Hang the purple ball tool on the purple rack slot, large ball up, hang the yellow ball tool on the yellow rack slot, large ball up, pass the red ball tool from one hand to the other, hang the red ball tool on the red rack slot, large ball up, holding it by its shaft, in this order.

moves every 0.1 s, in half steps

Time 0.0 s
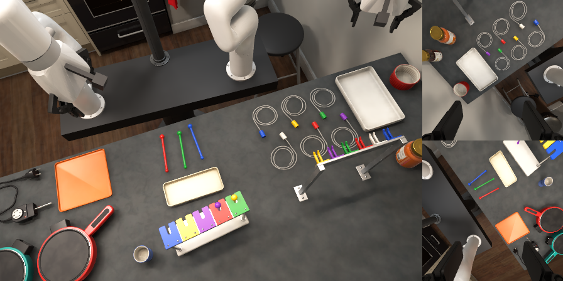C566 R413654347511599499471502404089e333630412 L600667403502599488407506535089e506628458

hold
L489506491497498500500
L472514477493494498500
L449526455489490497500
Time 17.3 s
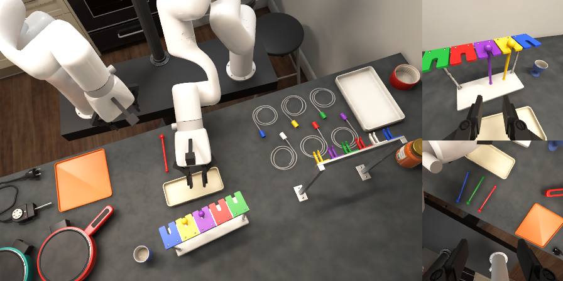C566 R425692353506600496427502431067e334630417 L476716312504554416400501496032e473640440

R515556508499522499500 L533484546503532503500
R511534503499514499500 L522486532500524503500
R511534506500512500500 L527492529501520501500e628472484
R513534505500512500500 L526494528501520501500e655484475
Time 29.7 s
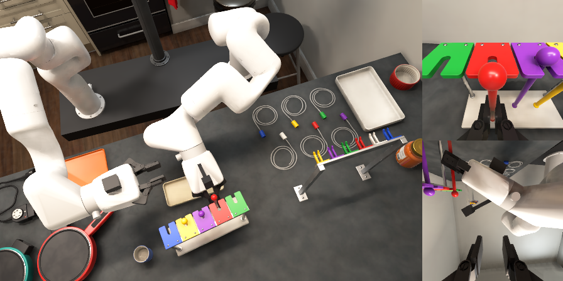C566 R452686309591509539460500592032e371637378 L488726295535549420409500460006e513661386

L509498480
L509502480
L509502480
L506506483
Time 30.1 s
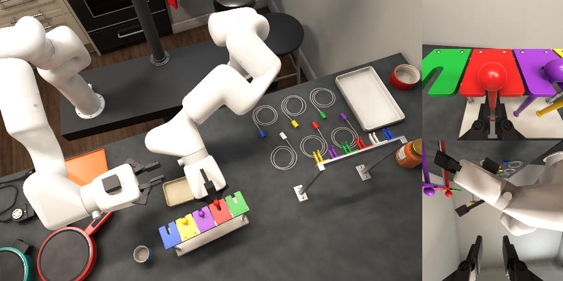C566 R452686309591509539460500592032e371637378 L489726291535549420409500460006e513662386

L506506489
L503508494
Le504506496
hold
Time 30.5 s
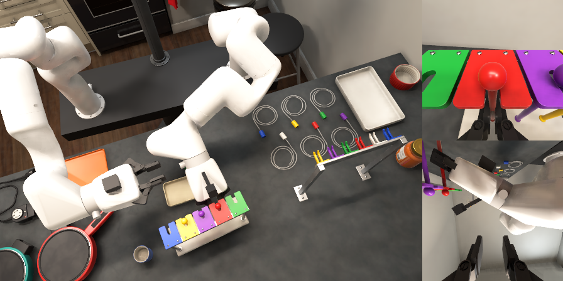C566 R452686309591509539460500592032e371637378 L490727289535549420409500460006e513663385

hold
hold
L500500500500500500526
hold
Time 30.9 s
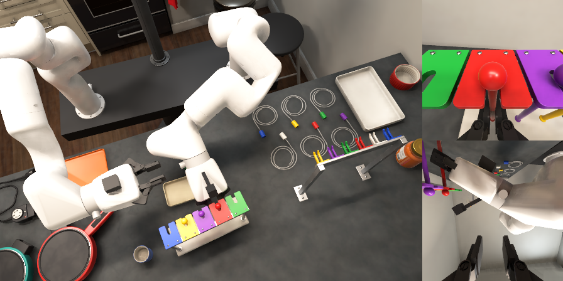C566 R452686309591509539460500592032e371637378 L490727289535549420409500460011e514664385

hold
hold
hold
hold
L495500510
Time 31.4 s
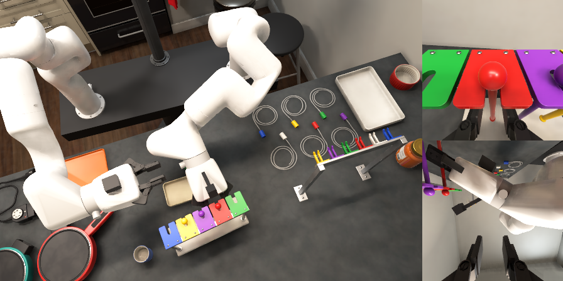C566 R452686309591509539460500592032e371637378 L490727290535549420409500460032e514664385

L488500525
L477498546
L470494564
L465490580
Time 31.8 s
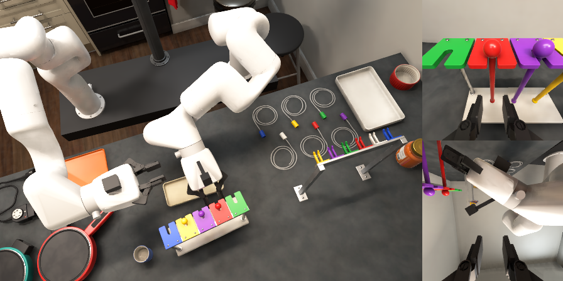C566 R452686309591509539460500592032e371637378 L486727300535549420408500460032e513661387

L461480587e479458530
L464472584e465446544
L467470575e468450544
L478476556e479466533
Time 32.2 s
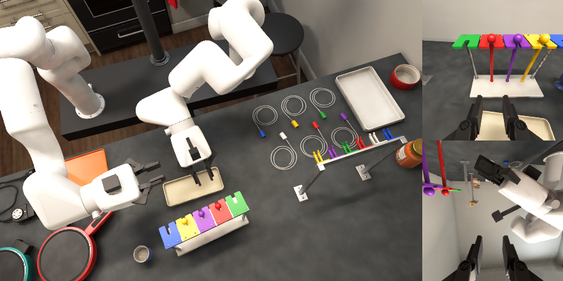C566 R452686309591509539460500592032e371637378 L479721315535549420408500460032e508651394

L488484536e485478522
L489490521e488486517
hold
L501500501
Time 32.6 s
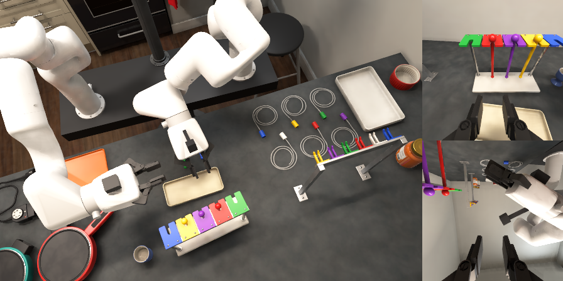C566 R452686309591509539460500592033e371637378 L477720319535549420408500460032e506648397

hold
hold
hold
hold
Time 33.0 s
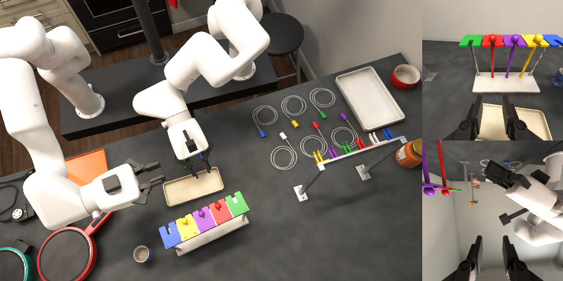C566 R452686309591509539460500592033e371637378 L477720319535549420408500460032e506648397

hold
hold
hold
hold
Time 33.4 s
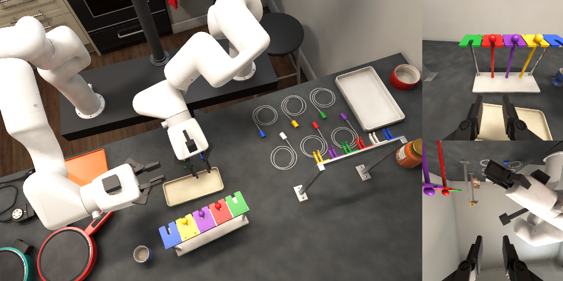C566 R452686309591509539460500592033e371637378 L477720319535549420409500460032e506648397

done
